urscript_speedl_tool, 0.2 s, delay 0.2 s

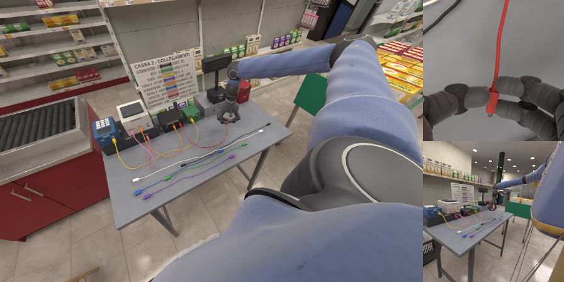R 106 722 769, -2 100 8, -100 -3 7, 4, tips 0 -15 158, 15 11 159, -15 13 160. Base. Head -36 50. Camera 785, 0 77 64, 100 0 0

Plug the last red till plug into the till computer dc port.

speedl(in_tool([-0.128, 0.119, 0.045, -0.10, 0.04, -1.13]), a=5)
rq_move(255)
set_thumb([0.000, 0.000, 0.000])
set_index([0.000, 0.000, 0.000])
set_middle([0.000, 0.000, 0.000])
set_base([0.000, 0.000, 0.00])
set_head([0.00, 0.00])
